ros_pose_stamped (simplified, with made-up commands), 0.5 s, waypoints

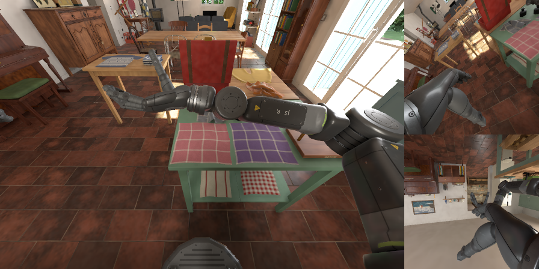R 435 154 406, 45 68 57, -46 73 -51, 96, tips 15 -12 123, 21 106 124, 4 106 125, -13 107 122, -28 104 102. L 308 454 335, 0 0 -100, -100 0 0, 96, tips 15 12 123, 21 -106 124, 4 -106 125, -13 -107 122, -28 -104 102. Base. Head 0 40. Camera 123 2 526, 70 0 -71, 0 -100 0
right_pose: {position: {x: 0.4346, y: 0.1537, z: 0.4056}, orientation: {x: -0.340, y: 0.312, z: 0.139, w: 0.876}}
right_gripper: {position: 0.0960}
right_thumb: {thumb_x: 0.0150, thumb_y: -0.0121, thumb_z: 0.1231}
right_index: {index_x: 0.0211, index_y: 0.1057, index_z: 0.1242}
right_middle: {middle_x: 0.0039, middle_y: 0.1063, middle_z: 0.1253}
right_ring: {ring_x: -0.0125, ring_y: 0.1067, ring_z: 0.1216}
right_little: {little_x: -0.0282, little_y: 0.1044, little_z: 0.1022}
left_pose: {position: {x: 0.3077, y: 0.4541, z: 0.3349}, orientation: {x: 0.707, y: -0.707, z: -0.001, w: 0.000}}
left_gripper: {position: 0.0960}
left_thumb: {thumb_x: 0.0150, thumb_y: 0.0120, thumb_z: 0.1231}
left_index: {index_x: 0.0211, index_y: -0.1057, index_z: 0.1242}
left_middle: {middle_x: 0.0040, middle_y: -0.1062, middle_z: 0.1253}
left_ring: {ring_x: -0.0126, ring_y: -0.1069, ring_z: 0.1215}
left_little: {little_x: -0.0282, little_y: -0.1044, little_z: 0.1022}
base: {forward: 0.0000, left: 0.0000, turn_left: 0.000}
head: {pan: -0.001, tilt: 0.699}

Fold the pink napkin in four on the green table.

right_pose: {position: {x: 0.5318, y: 0.0633, z: 0.3344}, orientation: {x: 0.080, y: 0.681, z: 0.269, w: 0.676}}
right_thumb: {thumb_x: 0.0149, thumb_y: -0.0120, thumb_z: 0.1231}
right_ring: {ring_x: -0.0126, ring_y: 0.1067, ring_z: 0.1216}
left_pose: {position: {x: 0.3075, y: 0.4543, z: 0.3344}, orientation: {x: 0.707, y: -0.707, z: -0.001, w: 0.000}}
base: {forward: 0.0001, left: -0.0001, turn_left: 0.000}
